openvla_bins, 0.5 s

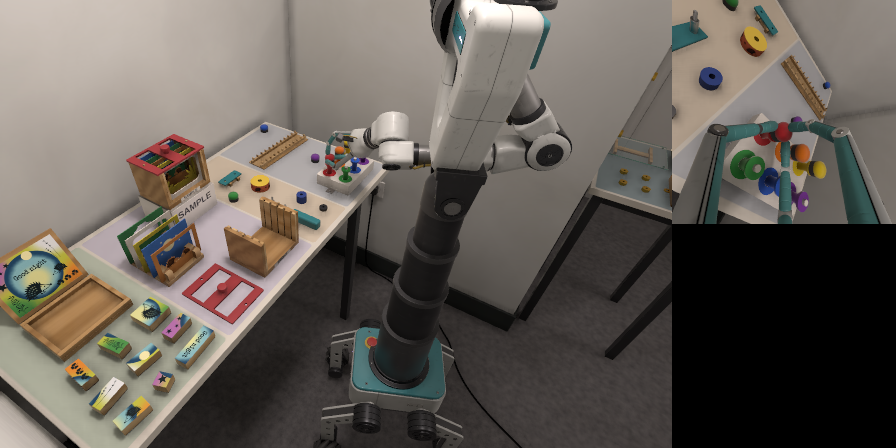R -18 -212 1257, -56 10 82, 39 -84 37, 21, tips 0 -17 198, 11 7 199, -17 12 199. Base. Camera 1595, 4 -74 -68

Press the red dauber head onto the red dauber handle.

128 134 133 127 128 128 39 128 133 125 121 125 123 135 123 123 128 128 128
